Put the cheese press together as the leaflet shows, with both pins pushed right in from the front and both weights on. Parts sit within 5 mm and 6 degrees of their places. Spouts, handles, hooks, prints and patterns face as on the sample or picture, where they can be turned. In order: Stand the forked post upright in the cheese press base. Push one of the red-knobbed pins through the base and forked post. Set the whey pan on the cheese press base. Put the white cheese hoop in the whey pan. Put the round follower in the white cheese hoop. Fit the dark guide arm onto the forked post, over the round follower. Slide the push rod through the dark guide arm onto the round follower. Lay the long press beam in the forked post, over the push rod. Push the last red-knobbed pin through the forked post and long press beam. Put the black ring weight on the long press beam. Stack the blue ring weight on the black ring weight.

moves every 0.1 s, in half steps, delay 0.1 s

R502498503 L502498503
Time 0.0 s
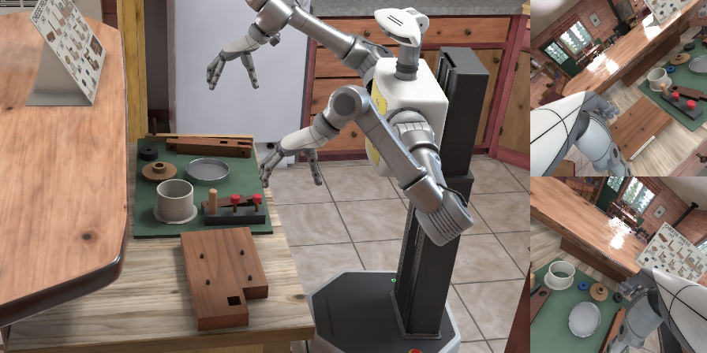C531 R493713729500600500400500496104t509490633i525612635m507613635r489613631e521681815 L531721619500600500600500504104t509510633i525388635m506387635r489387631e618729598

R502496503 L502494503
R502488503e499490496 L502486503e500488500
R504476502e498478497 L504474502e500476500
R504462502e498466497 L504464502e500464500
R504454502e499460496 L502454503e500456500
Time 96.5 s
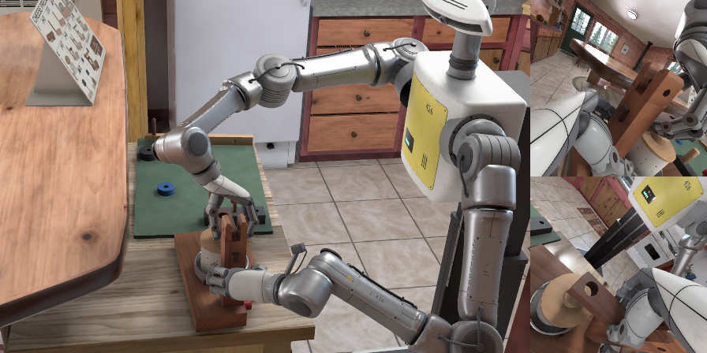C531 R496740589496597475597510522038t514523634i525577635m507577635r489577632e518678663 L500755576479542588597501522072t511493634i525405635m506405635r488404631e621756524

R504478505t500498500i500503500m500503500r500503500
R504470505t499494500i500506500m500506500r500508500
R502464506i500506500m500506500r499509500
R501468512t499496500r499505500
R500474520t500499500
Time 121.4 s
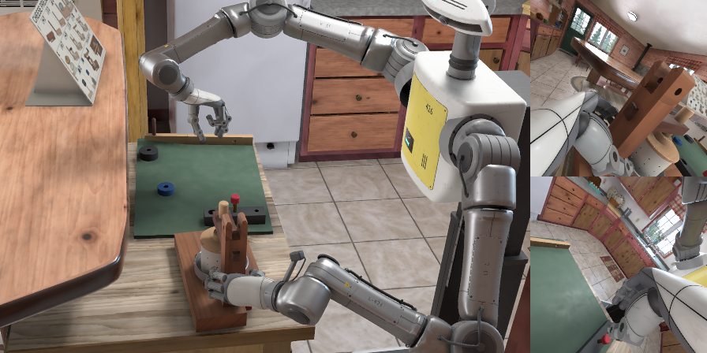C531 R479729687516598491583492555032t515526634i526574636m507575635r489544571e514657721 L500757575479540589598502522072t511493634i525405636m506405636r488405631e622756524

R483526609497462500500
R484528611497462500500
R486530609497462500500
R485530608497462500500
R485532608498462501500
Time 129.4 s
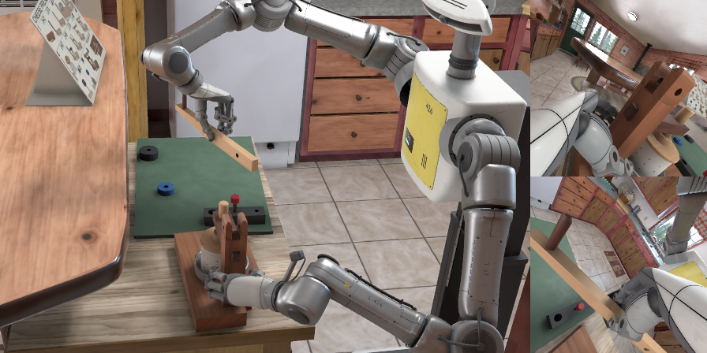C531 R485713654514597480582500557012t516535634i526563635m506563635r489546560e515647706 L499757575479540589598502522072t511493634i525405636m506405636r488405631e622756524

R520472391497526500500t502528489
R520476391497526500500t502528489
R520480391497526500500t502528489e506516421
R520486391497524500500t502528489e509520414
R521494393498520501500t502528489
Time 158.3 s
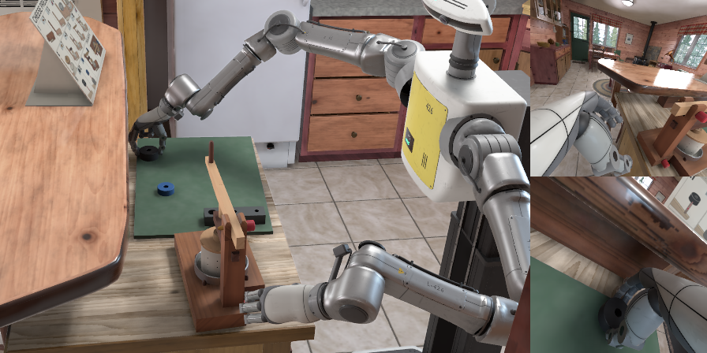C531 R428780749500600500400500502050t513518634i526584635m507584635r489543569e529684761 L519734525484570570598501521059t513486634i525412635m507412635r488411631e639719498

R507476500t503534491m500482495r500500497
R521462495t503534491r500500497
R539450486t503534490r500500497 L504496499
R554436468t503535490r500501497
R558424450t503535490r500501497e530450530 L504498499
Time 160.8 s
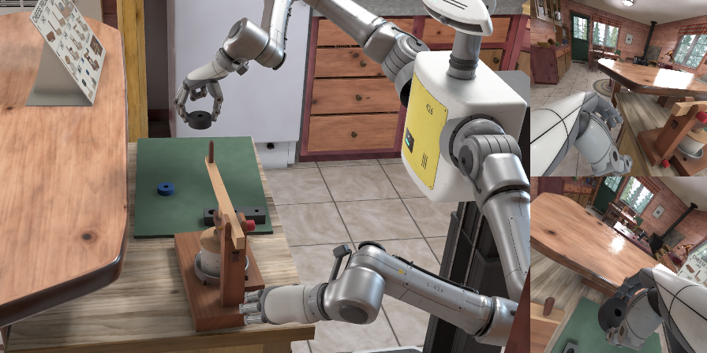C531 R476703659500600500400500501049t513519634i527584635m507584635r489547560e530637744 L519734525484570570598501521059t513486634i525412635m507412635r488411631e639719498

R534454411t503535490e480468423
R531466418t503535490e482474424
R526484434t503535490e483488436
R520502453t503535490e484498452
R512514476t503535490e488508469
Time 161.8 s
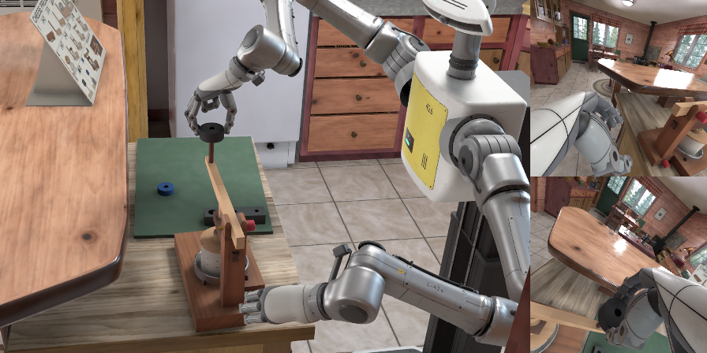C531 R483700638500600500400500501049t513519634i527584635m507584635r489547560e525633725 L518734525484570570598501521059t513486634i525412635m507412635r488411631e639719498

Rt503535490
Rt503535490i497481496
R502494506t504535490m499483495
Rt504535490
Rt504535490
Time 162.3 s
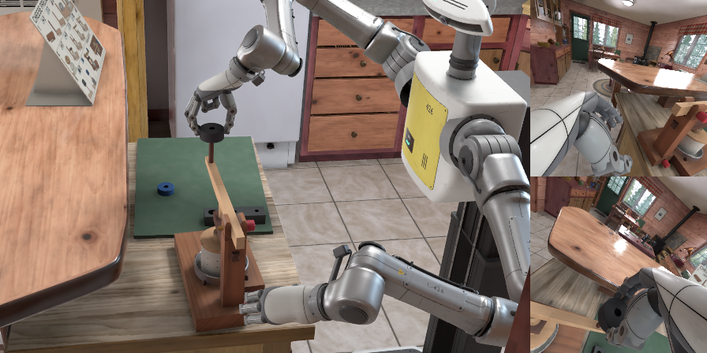C531 R483700638500600500400500501049t513519634i526584635m507584636r489547560e525633726 L518734525484570570598501521059t513486634i525412635m507412635r488411631e639719498

Rt504535490
Rt504535490
Rt504535490
R501498504t503535490
R501502504t503535490
R498504504500500497500t503535490
R500506503t503535490
R500506503t503535490
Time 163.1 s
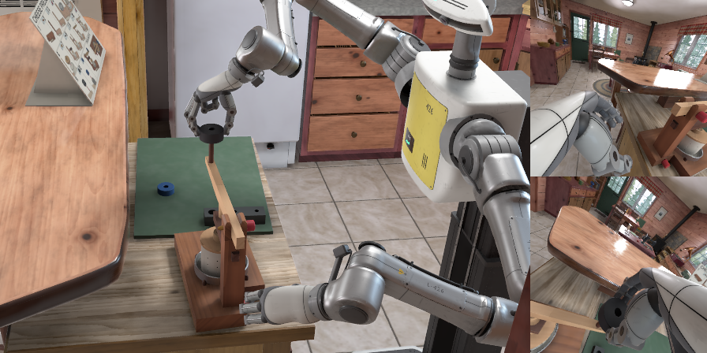C531 R483701638501600500400501500049t513519634i526584635m506584636r489547560e524633726 L519734525484570570598501521059t513486634i525412635m507412635r488411631e639719498

R502508503t503535490
R502508503t503535490
R505508504t503535490
R502508503t503535490
R502508503t503535490
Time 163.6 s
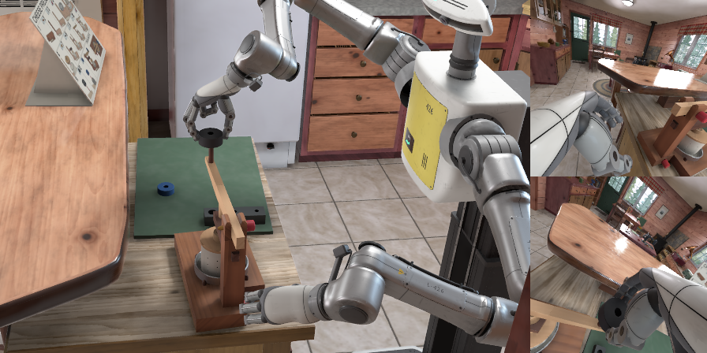C531 R482704638502600500400502501049t513519634i526584635m506584636r489547560e524635726 L519734525484570570598501521059t513486634i525412635m507412635r488411631e639719498

R502506503t503535490
R504506502t503535490
R504506502t503535490
R504506502t503535490
R504506502t503535490
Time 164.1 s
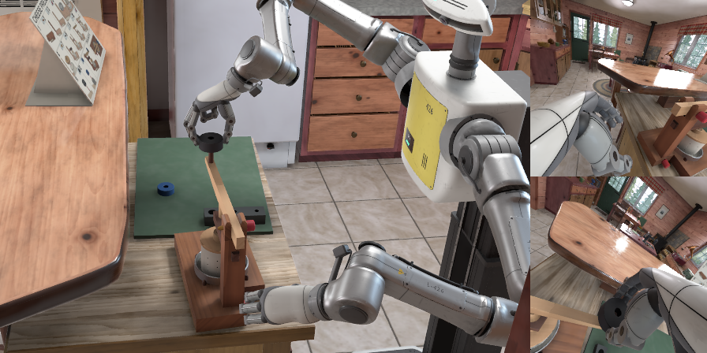C531 R482707638502600500400502500049t513519634i526584635m506584636r489547560e523637725 L519734525484570570598501521059t513486634i525412635m507412635r488411631e639719498

R504508502t503535490
R504508502t503535490
R502508503t503535490e497502492
R502506503t503535490
R502506503t503535490
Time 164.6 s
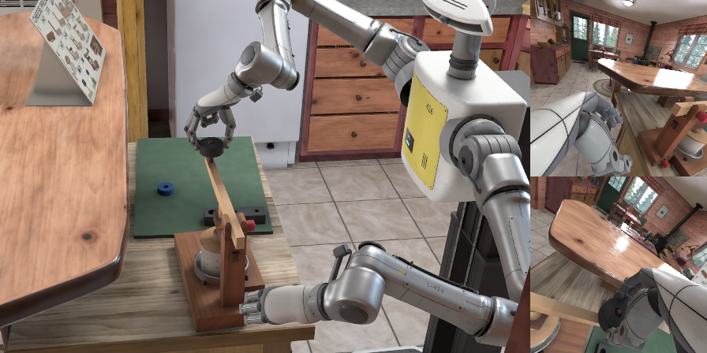C531 R483710638502600500400502501049t513519634i526584635m506584636r489547560e522638725 L518734525484570570598501521059t513486634i525412635m507412635r488411631e639719498

R504508505t503535490
R502508503t503535490
R502506503t503535490
R504506502t503535490
R504506502t503535490
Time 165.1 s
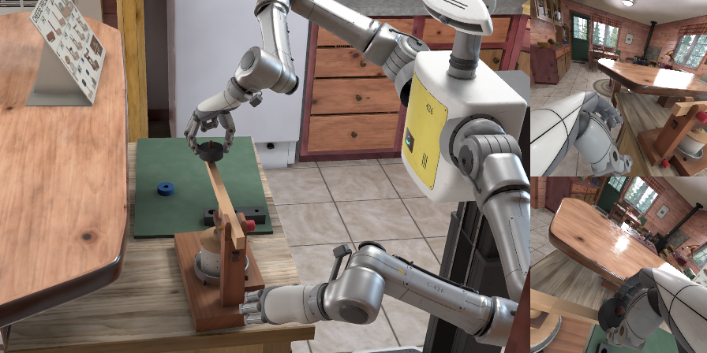C531 R483714638502600500400502501049t513519634i526584635m506584636r489547560e521640725 L518734525484570570598501521059t513486634i525412635m507412635r488411631e639719498

R502508503t503535490
R502508503t503535490
R502506503t503535490
R502504503t503535490
R502502503t503535490
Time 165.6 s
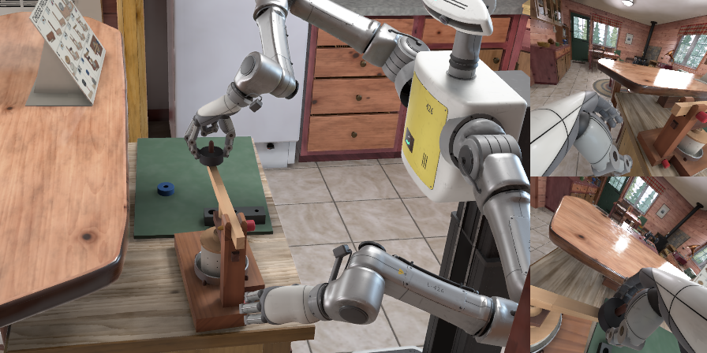C531 R483717638502600500400502500049t513519634i526584635m506584636r489547560e520642725 L518734525484570570598501521059t513486634i525412635m507412635r488411631e639719498

R504502502t502535490
R504502502t502535490
R502500503t502535490
Rt502535490
Rt502535490
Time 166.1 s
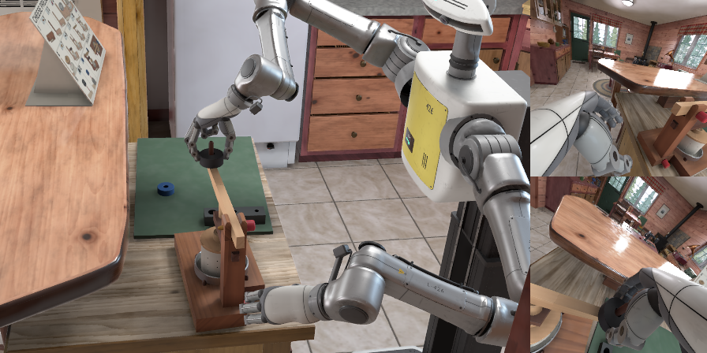C531 R483718638501600500400501500049t513519634i526584635m506584635r489547560e520642724 L519734525484570570598501521059t513486634i525412635m507412635r488411631e639719498

Rt502535490
Rt502535490
R502500503t501518497i498490499m500491498
R502498503t500500501i500499500m500499500
Rt500499500i500501500m500501500
hold
R501492502t500501499i500501500m500501500
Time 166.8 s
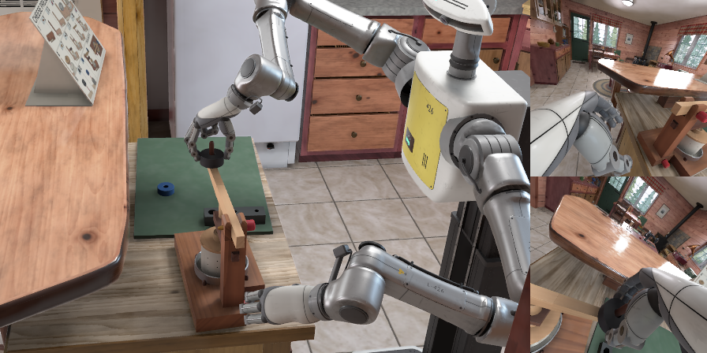C531 R483718638501600500400501500053t513516635i526585635m506585636r489547560e520642725 L519734525484570570598501521059t513486634i525412635m507412635r488411631e639719498

R502480503i500501500m500501500
R501468504t499496500i500505500m500505500
R500458507t499492500i500509500m500508500r500498505
R496464518e514480512
R488482534t499496500i499504500m500503500r500499506e512490523
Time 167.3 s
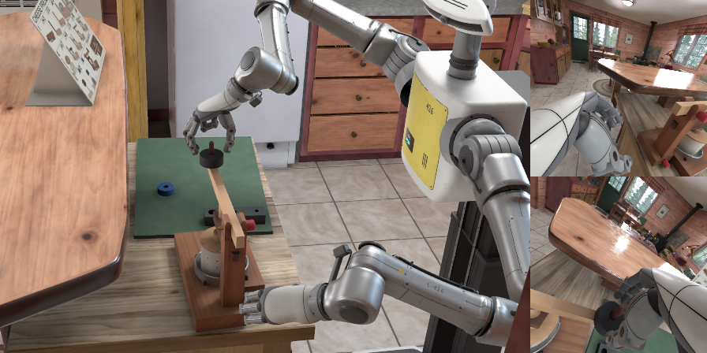C531 R483712638501600500400501500061t512513634i526590635m506590636r489546561e521640725 L519734525484570570598501521059t513486634i525412635m507412635r488411631e639719498

R479508553i499499500r500499506e508510538
R470530571r500499505e506526552
R466548582t500501500r500499504e507538560
R461558586r500499502e507544560
R463564584e507546557
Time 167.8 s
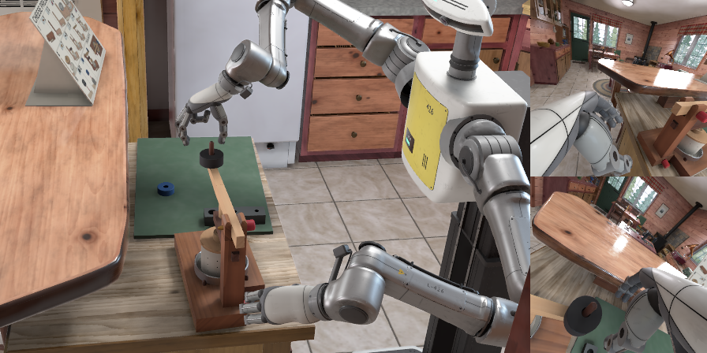C531 R476716652502600500400502500068t512508634i525593635m506593636r489544570e524642737 L519734525484570570598501521059t513486634i525412635m507412635r488411631e639720498

R463568582e508546551
R465570580500500503500e509546546
R464572579
R462572577498502501500
R462574577
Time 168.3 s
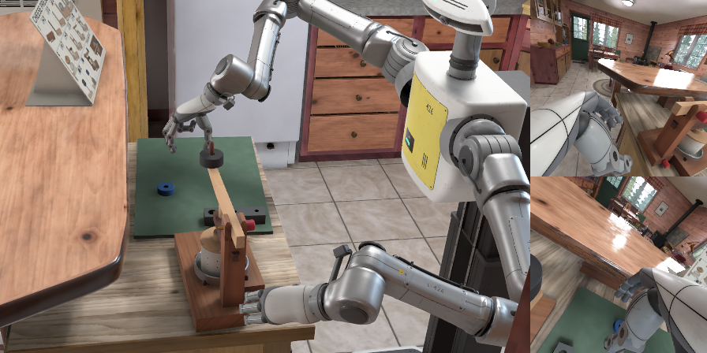C531 R466734673501600500400501500068t512509634i525593635m506593636r489543571e527654751 L519734525484570570598501522059t513486634i525412635m507412635r488411631e639720498

R461574576
R462576573500500503500e504548522
R463578567e501546514
R461578561e495546504
R462572550
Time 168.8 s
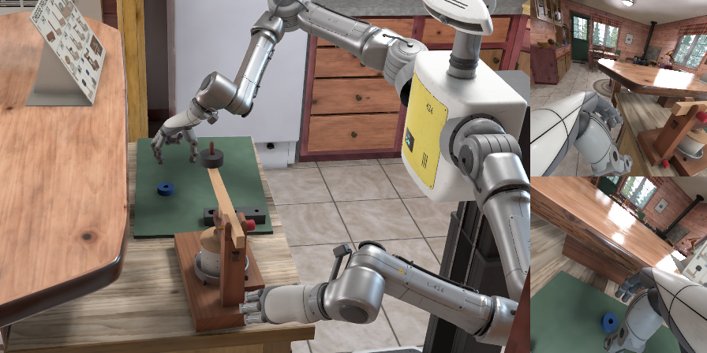C531 R454756694501600500400501501068t512509634i525593635m506593636r489543571e529668759 L519734525484570570598501522059t513486634i525412635m507412635r488411631e639720498

R467562536
R477546522
R487530509
R494516502
hold
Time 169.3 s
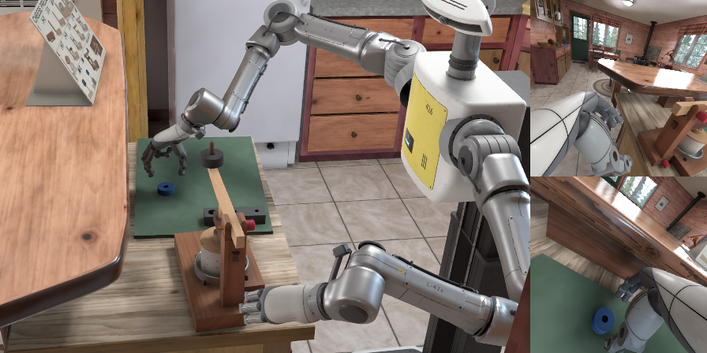C531 R447770700501600500400501501068t512509634i525593635m506593636r489543571e527676758 L518734525484570570598501521059t513486634i525412635m507412635r488411631e639720498

hold
hold
R501498502
hold
R500498500
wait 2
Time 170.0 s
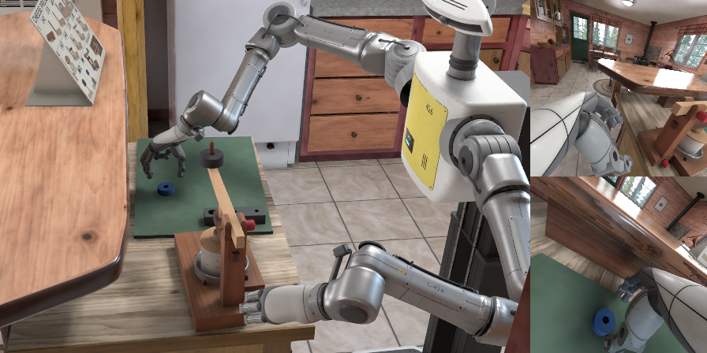C531 R446770700500600500400500501068t512509634i525593635m506593636r489543571e527677757 L519734525484570570598501521059t513486634i525412635m507412635r488411631e639720498

hold
R503508500t500503500i500497500m500496500
R506522501t500504500i500498500m500498499
R506536501t501514499i500493500m500493499r500500498
R504544502t500501500i500498500m500499500r500500501
R502538503t500506500i500496500m500496500r500500499e492528489
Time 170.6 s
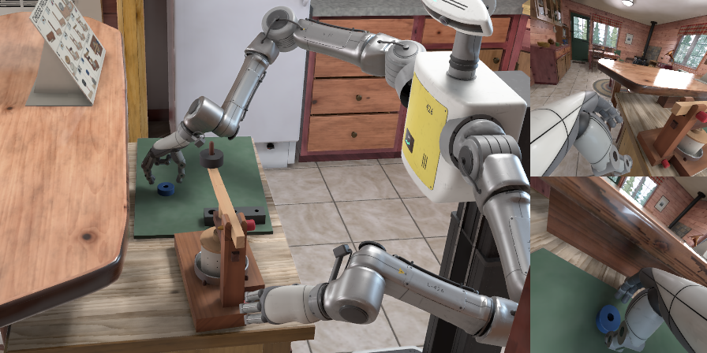C531 R447777700500600500400500501053t513518634i525587635m506588635r489543570e526682757 L519734525484570570598501521059t513486634i525412635m507412635r488411631e639720498

R501526502t499495500i500502500m500502500r500500501e495514489
R501510502
hold
hold
Rt500499500
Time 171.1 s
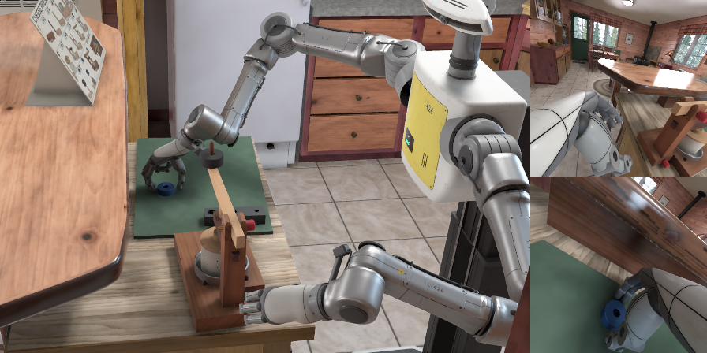C531 R447781700500600500400500501060t512513634i525589635m506590635r489543571e526684756 L519734525484570570598501521059t513486634i525412635m507412635r488411631e639719498

Rt500502500i500498500m500499500
Rt501506500i500495500m500495500
Rt501509500i500492500m500492500
Rt502511500i500490500m500489500
Rt502510500i500489500m500489500
Rt499500500i500499500m501500500
Rt500512497i499494498m500497498r500500498
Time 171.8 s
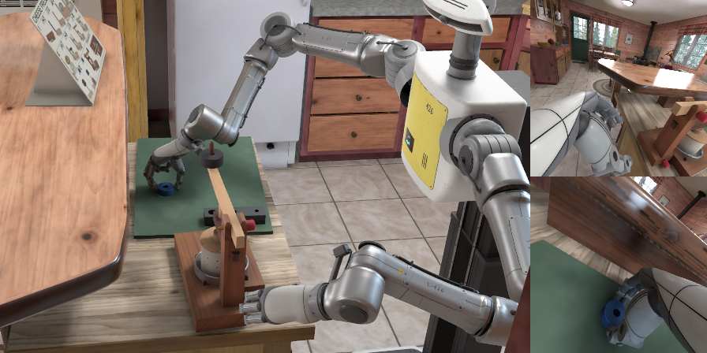C531 R447781700500600500400500501042t514522634i526580636m506579635r489543571e526684756 L519734525484570570598501521059t513486634i525412635m507412635r488411631e639719498

Rt502526493i499489497m500492496r500500497
Rt503533490i498484496m499487496r500500497
R501488502t502530491r500500497
R506478501t503532490i498480496m500485496r500500497
R519468499t503532490r500500497
